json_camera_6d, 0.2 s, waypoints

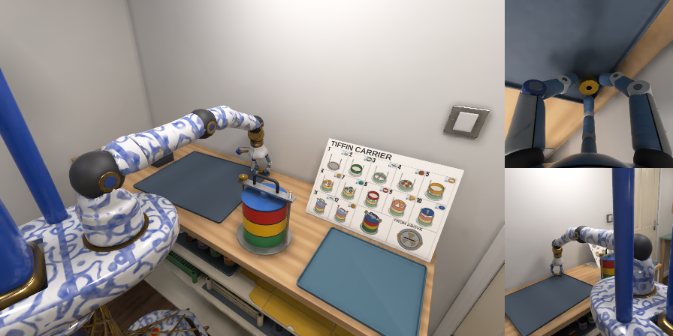R 35 11 1241, 9 79 60, 54 -55 64, 37, tips 0 -27 146, 22 13 147, -23 13 146. Base. Camera 648, 0 -87 -50
{"arm": {"position": [0.035, 0.011, 1.241], "rotation": [-0.840, -0.263, 0.475, 0.535, -0.551, 0.640], "gripper": 0.037, "thumb": [0.000, -0.027, 0.146], "index": [0.022, 0.013, 0.147], "middle": [-0.023, 0.013, 0.146]}, "base": [0.000, 0.000, 0.000]}

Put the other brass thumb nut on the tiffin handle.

{"arm": {"position": [0.035, 0.010, 1.241], "rotation": [-0.840, -0.263, 0.475, 0.535, -0.551, 0.641], "gripper": 0.031, "thumb": [0.000, -0.024, 0.146], "index": [0.020, 0.012, 0.147], "middle": [-0.020, 0.012, 0.146]}, "base": [0.000, 0.000, 0.000]}
